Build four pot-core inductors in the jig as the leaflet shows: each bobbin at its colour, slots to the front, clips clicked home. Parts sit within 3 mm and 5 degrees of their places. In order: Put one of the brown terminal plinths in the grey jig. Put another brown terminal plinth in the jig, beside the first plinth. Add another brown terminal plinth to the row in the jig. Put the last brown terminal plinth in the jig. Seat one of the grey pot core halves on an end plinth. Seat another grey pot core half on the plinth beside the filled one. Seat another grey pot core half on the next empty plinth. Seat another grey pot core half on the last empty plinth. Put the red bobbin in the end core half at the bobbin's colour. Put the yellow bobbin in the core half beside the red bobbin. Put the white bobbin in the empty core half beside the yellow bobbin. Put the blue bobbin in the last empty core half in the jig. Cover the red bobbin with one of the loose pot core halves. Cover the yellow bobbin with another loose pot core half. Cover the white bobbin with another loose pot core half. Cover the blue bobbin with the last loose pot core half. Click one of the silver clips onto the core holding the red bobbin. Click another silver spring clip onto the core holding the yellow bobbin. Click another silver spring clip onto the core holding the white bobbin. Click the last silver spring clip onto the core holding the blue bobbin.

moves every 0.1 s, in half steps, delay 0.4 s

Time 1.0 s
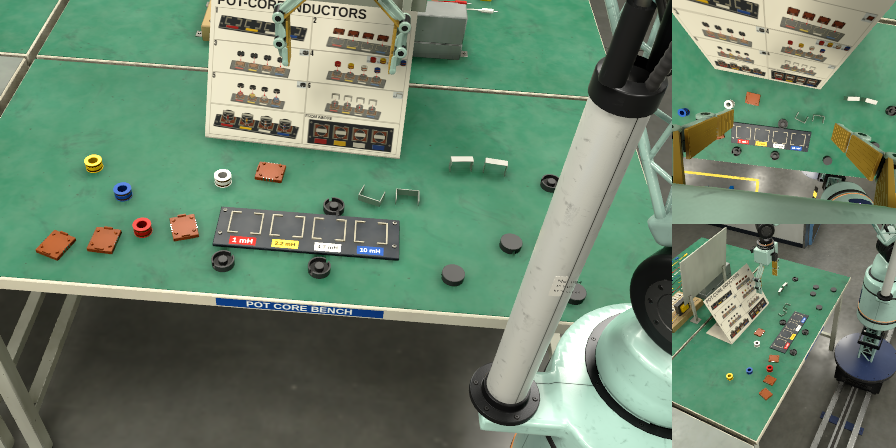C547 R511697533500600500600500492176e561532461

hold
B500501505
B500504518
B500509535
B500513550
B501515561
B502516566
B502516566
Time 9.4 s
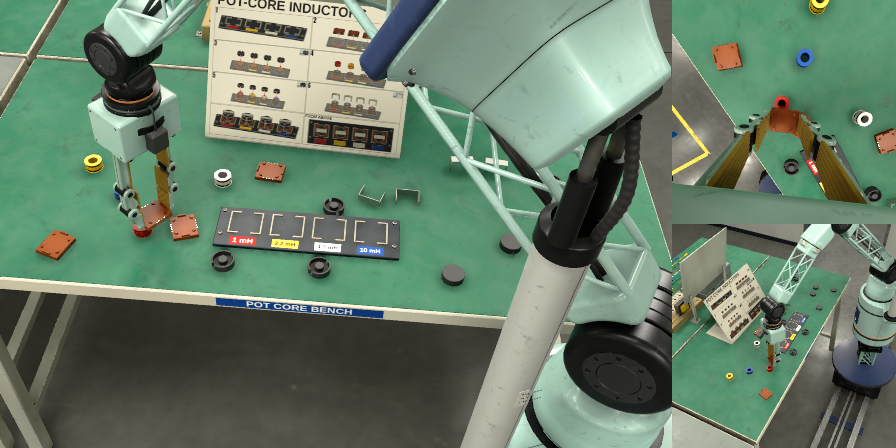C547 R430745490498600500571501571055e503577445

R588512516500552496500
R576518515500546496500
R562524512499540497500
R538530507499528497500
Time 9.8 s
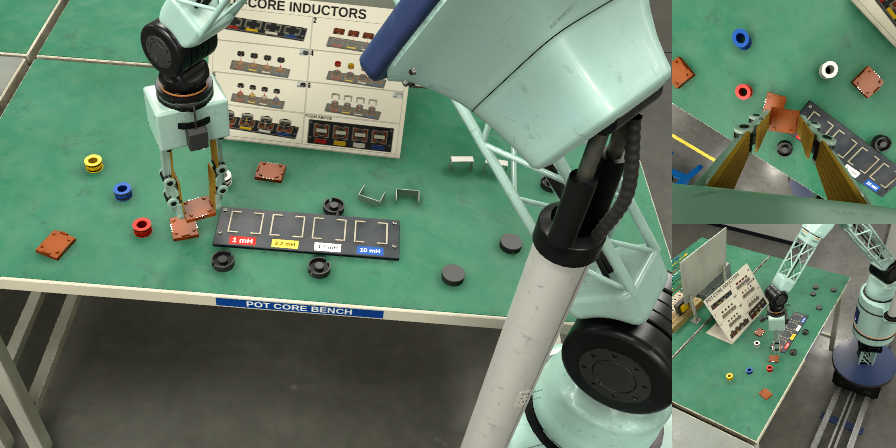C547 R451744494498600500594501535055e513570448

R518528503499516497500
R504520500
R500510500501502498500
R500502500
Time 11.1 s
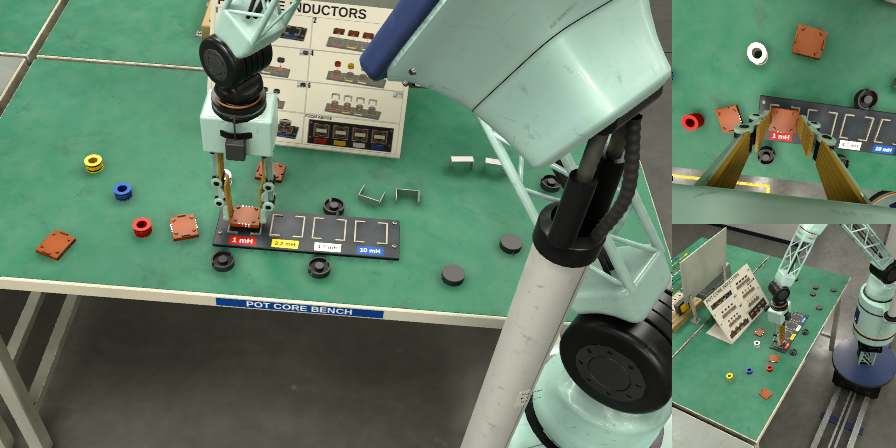C547 R470753497500600499600500492055e519570455

hold
R500502500
hold
hold
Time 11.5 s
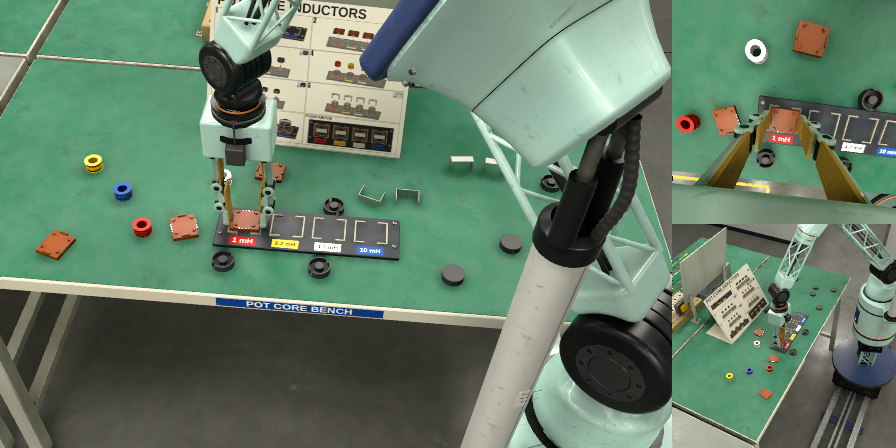C547 R469756497500600499600500492055e517572456

R500502500500500500515
hold
hold
hold
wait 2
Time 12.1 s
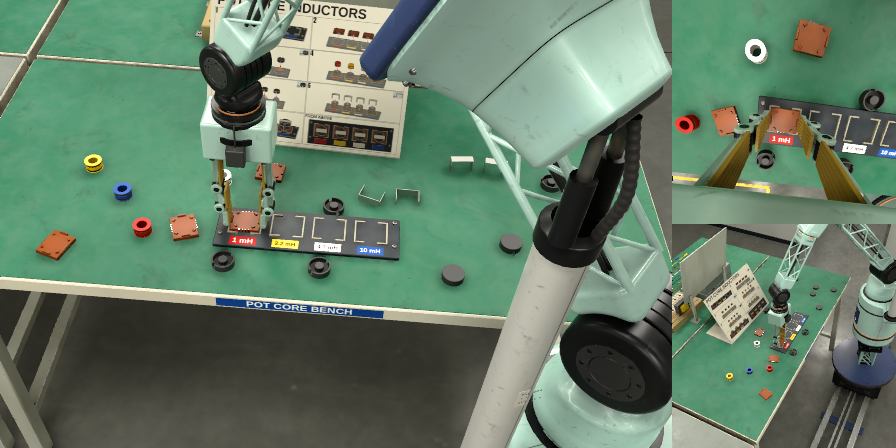C547 R469756497500600500600500492055e517572456

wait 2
R500486500500502500500
R497472501500508500500
R486462499500526500500
R469466496500546500500
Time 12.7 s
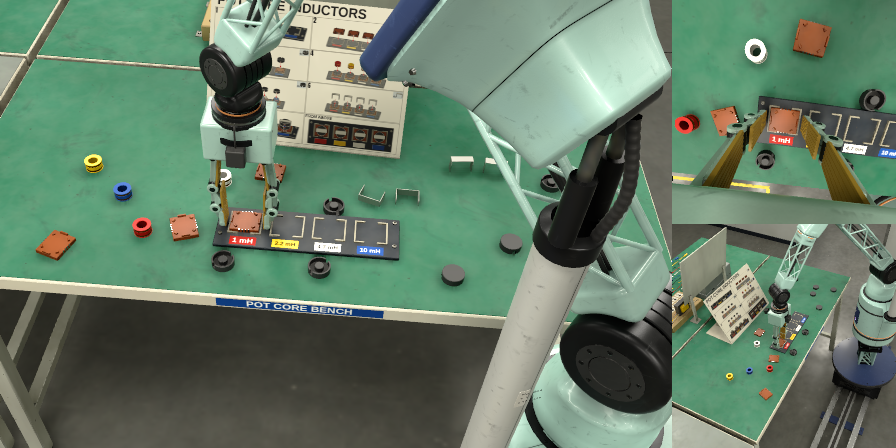C547 R469757497500600500600500492070e517572457

R457474496498556499500
R448482496500558500500
R448492496500558500500
R447494494500558500500
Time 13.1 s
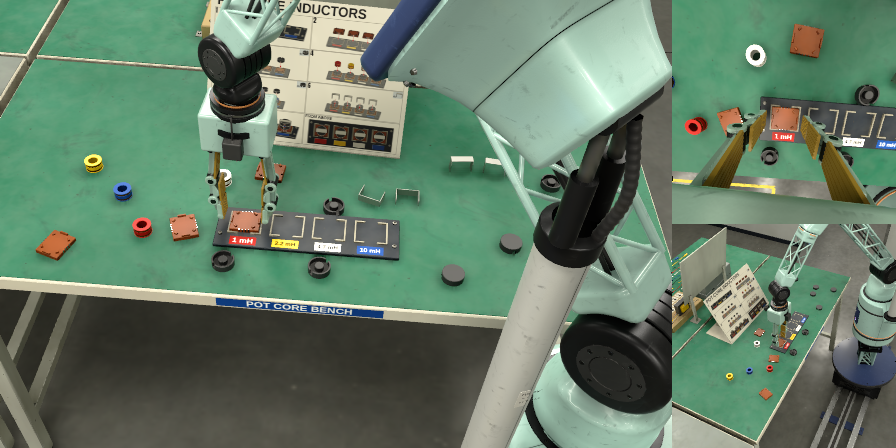C547 R468752497500600500599500483070e519569454

R446498496499558502500
R447502494499558502500
R446506496499558502500
R448510496501554503500
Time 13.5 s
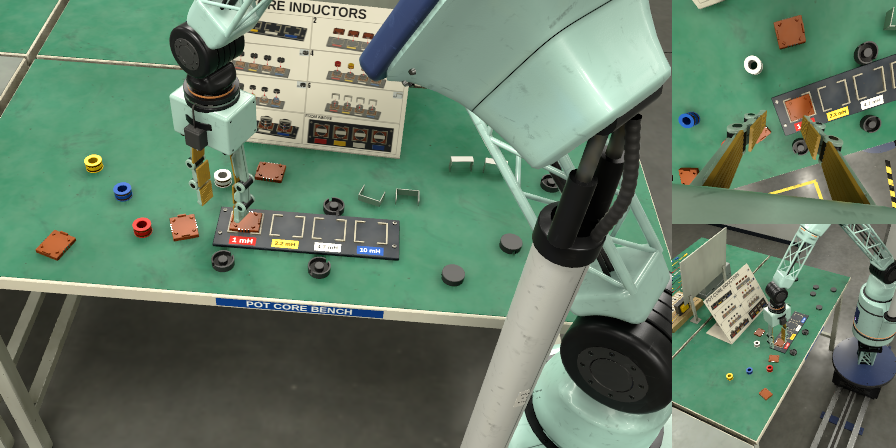C547 R459747496500600500585500448070e515570451

R462518498501544503500
R478522496501530503500
R490518498501516503500
R496510499
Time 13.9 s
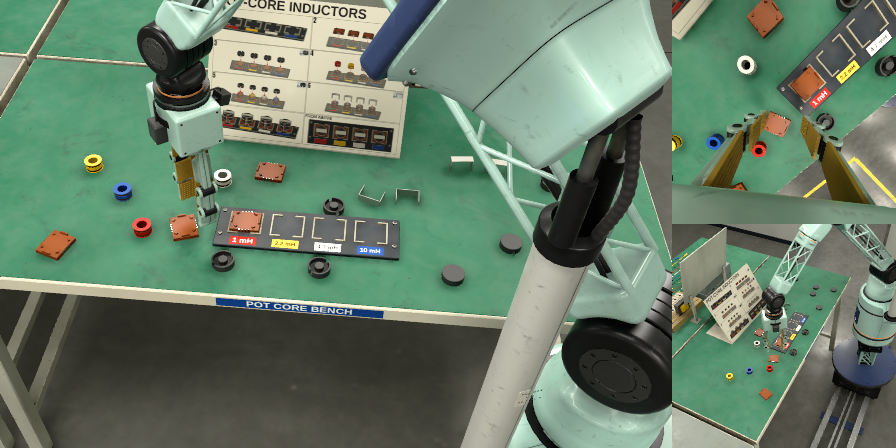C547 R446747495501600499550499413070e509574450

hold
R500502500
hold
hold
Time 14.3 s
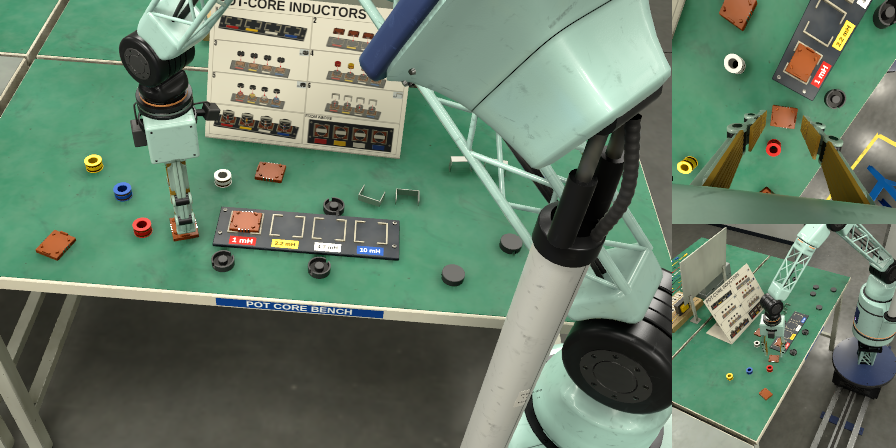C547 R440751494501600500527500404070e504578451

R500518500
R500534500
R500536500
R500520500
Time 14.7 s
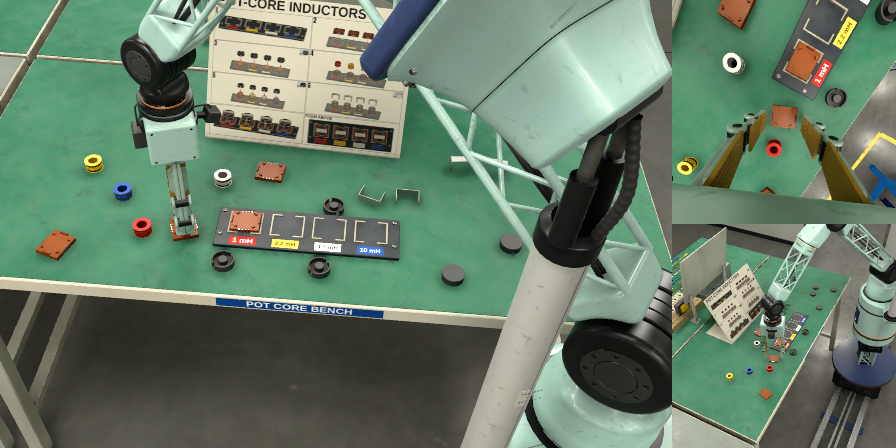C547 R440752495500600500527500404070e504578451

R500510500
hold
hold
R500498500500500500471
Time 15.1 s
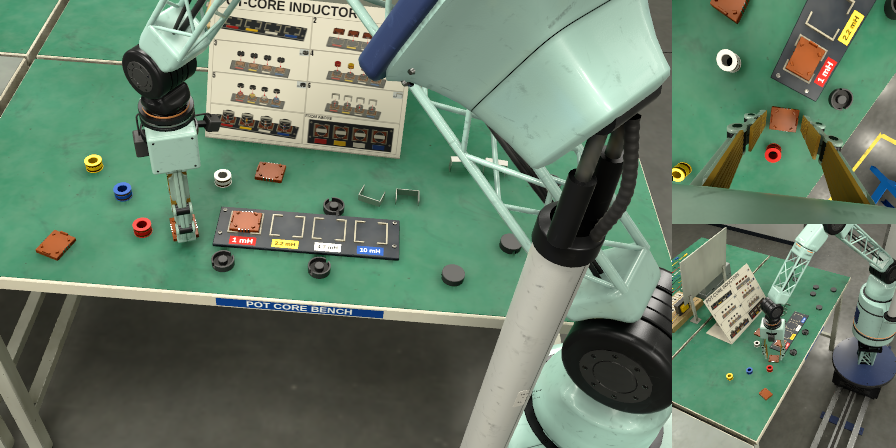C547 R440757495500600500527500404070e502581452

hold
R500500500
hold
hold
hold
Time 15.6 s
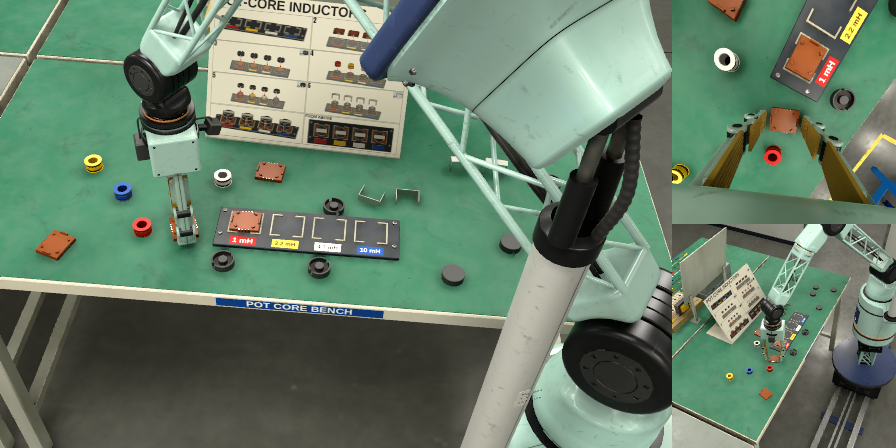C547 R440758495500600500527500404070e502582453

hold
hold
R504482500500490500500
R513464501500480500500
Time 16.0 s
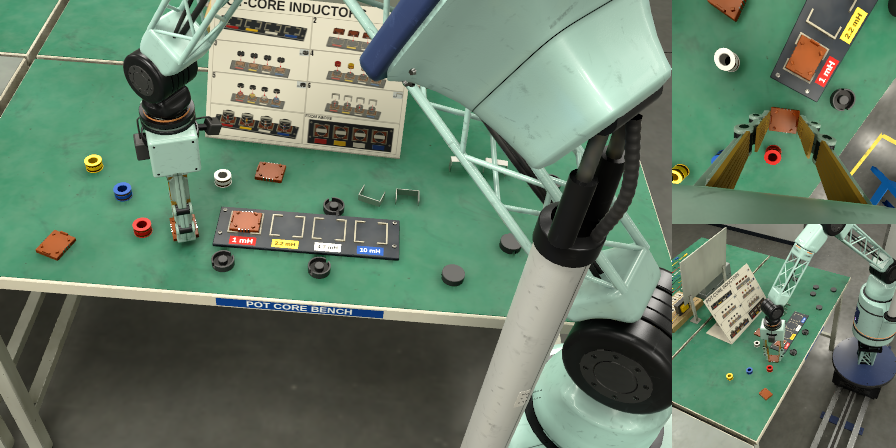C547 R440758495500600500527500404055e502582453

R537450500500464500500
R562452501498450499500
R581460502498442499500
R589472503499442497500
R593482505499442497500
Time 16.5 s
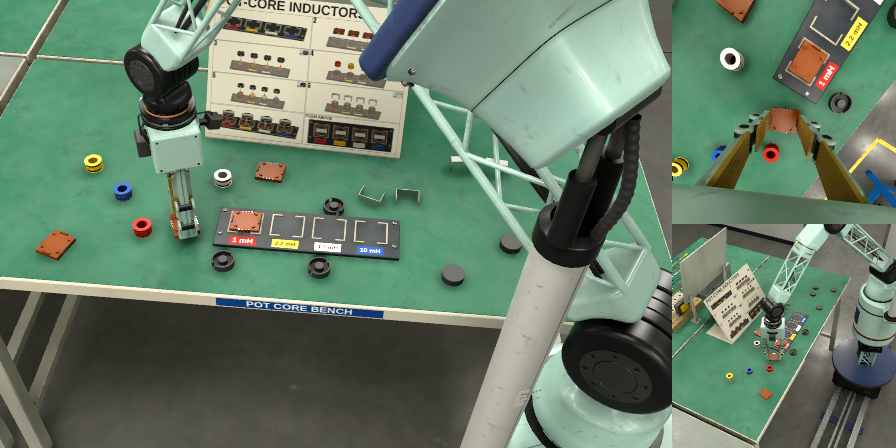C547 R441755495500600500534500406055e504579452

R595488503500442496500
R595498503500440496500
R594504503500442496500
R587510502500446496500
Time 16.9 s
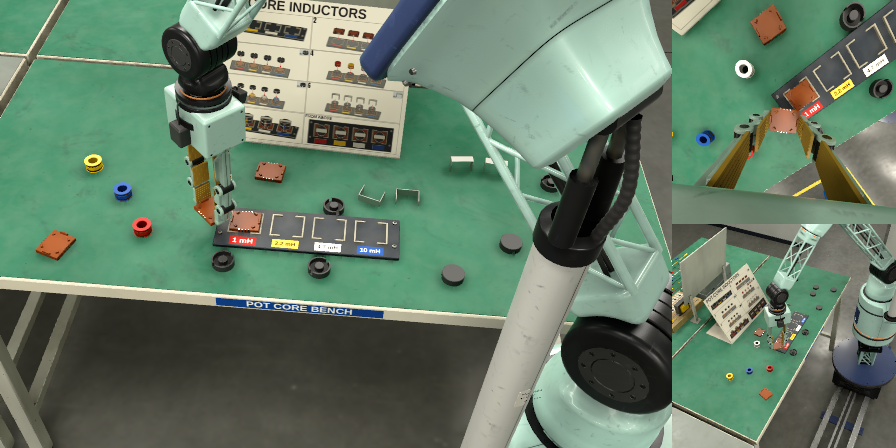C547 R457746495498600500569501428055e516569450

R573514501500454496500
R549522500500466496500
R525528501500478496500
R510522502
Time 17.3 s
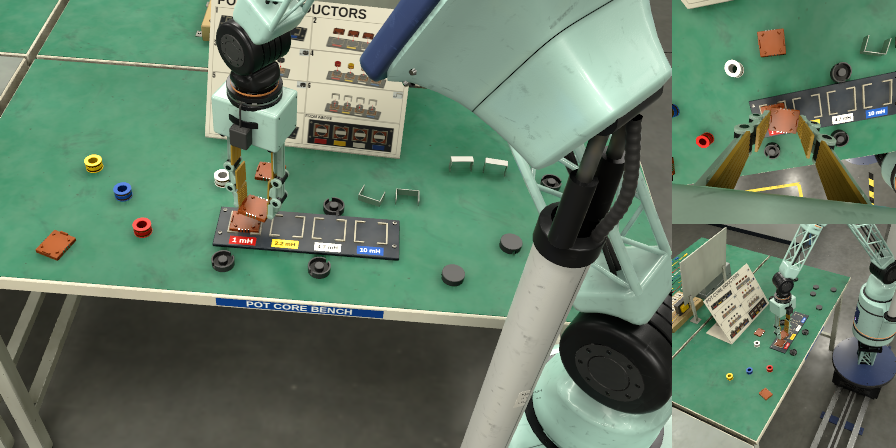C547 R478745496498600500594502465055e527562452

R502512501501498498500
hold
hold
R500500500
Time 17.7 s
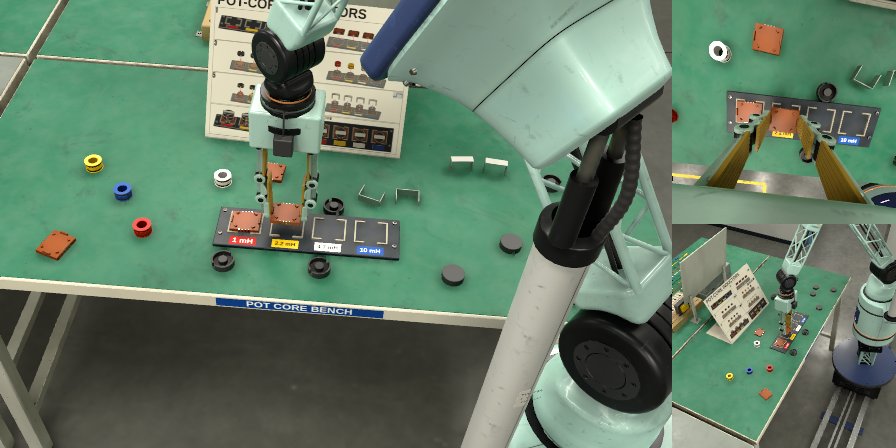C547 R489749496499600499600501491055e531562455

hold
hold
R500512500
R498524499
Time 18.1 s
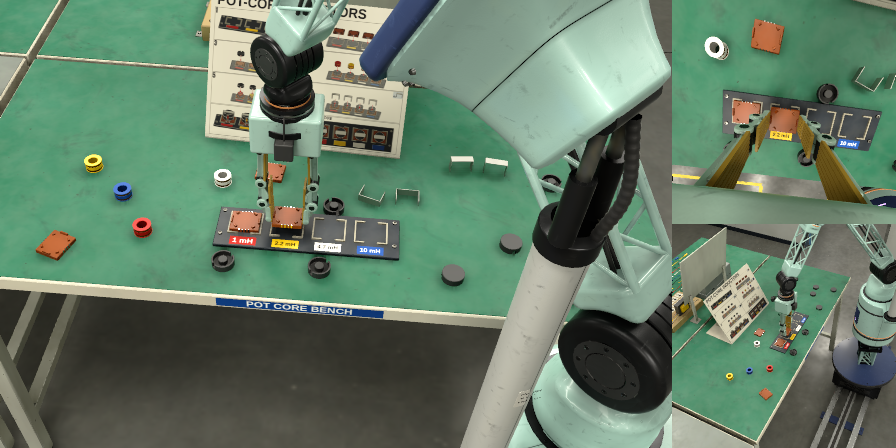C547 R490751496500600500600500492055e530563456

R498524499
R500516500
R500510500
R500508500
R500504500
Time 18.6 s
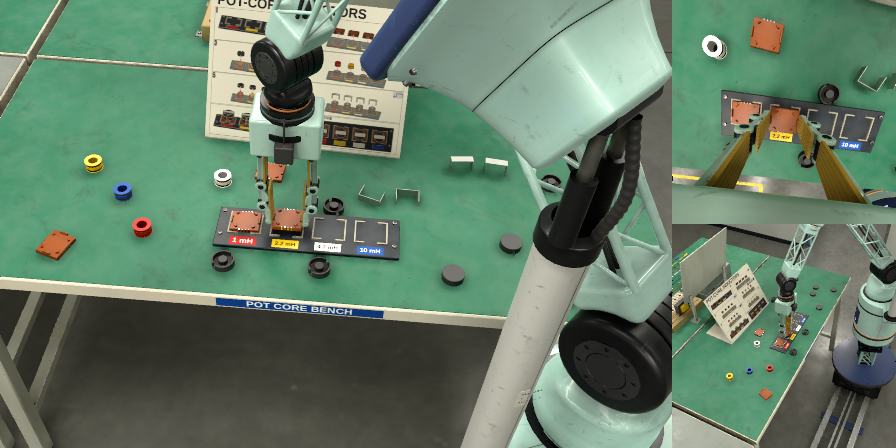C547 R489754496500600499600500492055e528565457

hold
hold
R500502500500500500515
hold
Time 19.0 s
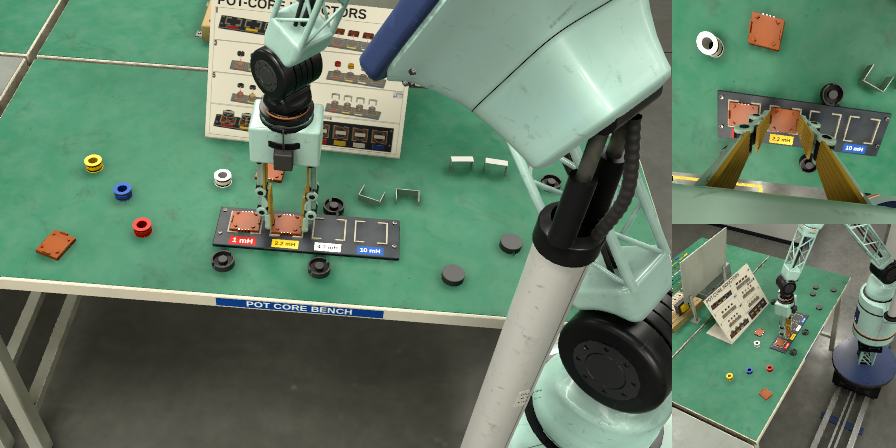C547 R489756496500600500600500492055e527566458

hold
hold
hold
hold
hold
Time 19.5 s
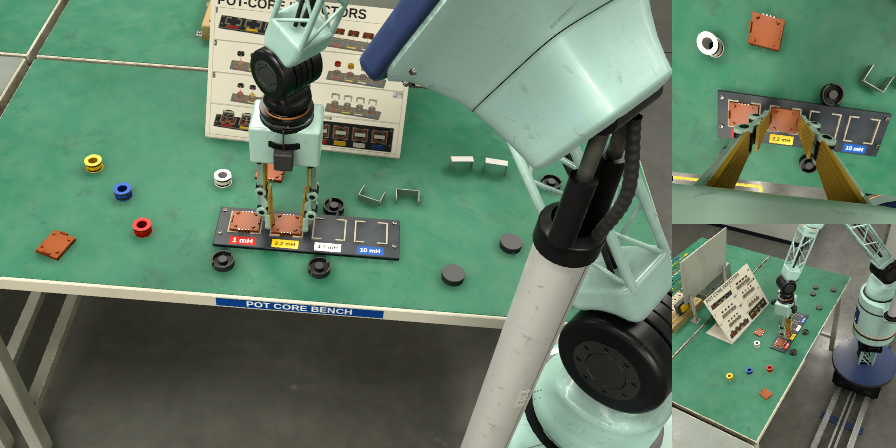C547 R489756496500600500600500492060e527566458

hold
R500486500
R496472499500498500500
R469464496500488500500
R436468492500476500500
R412478489501470498500
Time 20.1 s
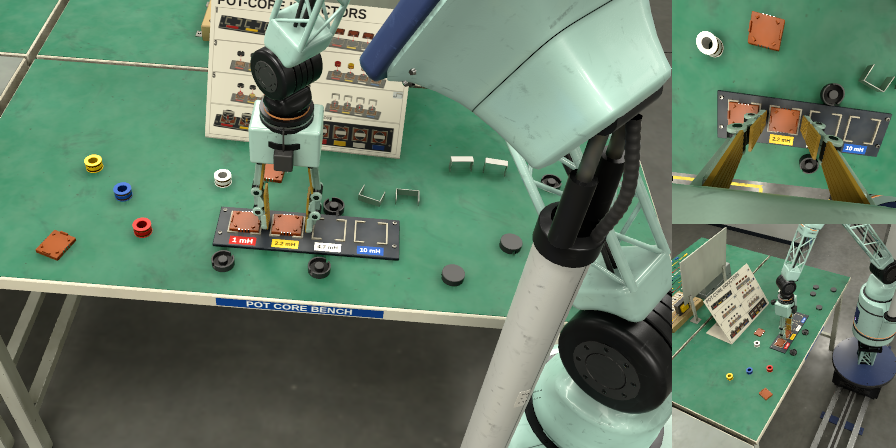C547 R489756496500600500600500492070e527567459

R402484487500468500500
R396490487498466499500
R396490487499466502500
R396494487499466504500
